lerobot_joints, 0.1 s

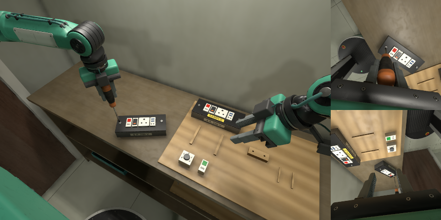R joints 119 74 -110 109 -51 76 123, 506 -322 245, 0 56 -83, -100 1 1, 46. L joints 109 37 -96 116 106 -88 132, 481 114 210, -1 0 -100, 80 -60 0, 29. Torso joints 581. Base. Camera 195 -291 635, 56 34 -76, 48 -88 -4
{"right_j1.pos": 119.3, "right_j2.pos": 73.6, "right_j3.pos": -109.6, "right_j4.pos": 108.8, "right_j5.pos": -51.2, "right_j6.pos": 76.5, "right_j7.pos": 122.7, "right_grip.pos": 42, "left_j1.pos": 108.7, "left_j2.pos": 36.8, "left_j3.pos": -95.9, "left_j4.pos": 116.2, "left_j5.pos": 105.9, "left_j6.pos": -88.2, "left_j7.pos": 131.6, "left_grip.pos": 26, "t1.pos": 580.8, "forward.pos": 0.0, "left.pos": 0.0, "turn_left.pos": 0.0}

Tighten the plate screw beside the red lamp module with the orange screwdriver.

{"right_j1.pos": 119.3, "right_j2.pos": 73.6, "right_j3.pos": -109.6, "right_j4.pos": 108.8, "right_j5.pos": -51.2, "right_j6.pos": 76.5, "right_j7.pos": 122.7, "right_grip.pos": 42, "left_j1.pos": 108.8, "left_j2.pos": 36.7, "left_j3.pos": -96.7, "left_j4.pos": 116.3, "left_j5.pos": 105.7, "left_j6.pos": -87.5, "left_j7.pos": 141.8, "left_grip.pos": 17, "t1.pos": 580.6, "forward.pos": 0.0, "left.pos": 0.0, "turn_left.pos": 0.0}
